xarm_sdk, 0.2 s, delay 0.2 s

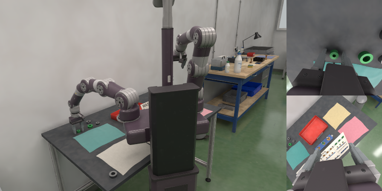R 350 -188 468, 54 0 -84, 0 -100 0, 94. L 461 535 15, 0 0 -100, 50 -87 0, 49. Base. Camera -941 287 761, 92 -17 -34, -20 -98 -4
right.set_servo_cartesian([350.1, -187.8, 468.1, -179.7, -32.5, -0.2])
right.set_gripper_position(850)
left.set_servo_cartesian([461.5, 534.8, 15.1, 180.0, 0.1, 29.7])
left.set_gripper_position(444)
base.move(0.0, 0.0, 0.0)

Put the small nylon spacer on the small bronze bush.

right.set_servo_cartesian([350.0, -187.9, 468.1, -179.7, -32.5, -0.2])
left.set_servo_cartesian([461.7, 534.6, 13.6, 180.0, 0.0, 29.7])
left.set_gripper_position(399)
